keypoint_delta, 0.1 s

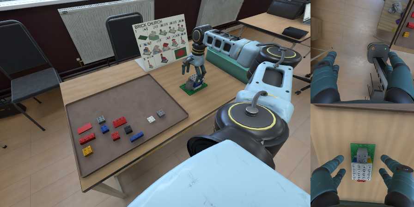R 210 452 585, 2 100 -3, -59 3 81, 82, tips 19 -49 131, 19 49 131, -19 50 131, -19 -50 131. L -483 241 -65, 0 100 0, 72 0 70, 112, tips 19 66 131, 19 -66 131, -19 -66 131, -19 66 131. Head -44 50. Camera 556, 0 77 64, 100 0 0

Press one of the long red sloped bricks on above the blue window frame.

R450506469510500518493499487t500502500i500496500m500496500r500504500 L499500500501500501501501500
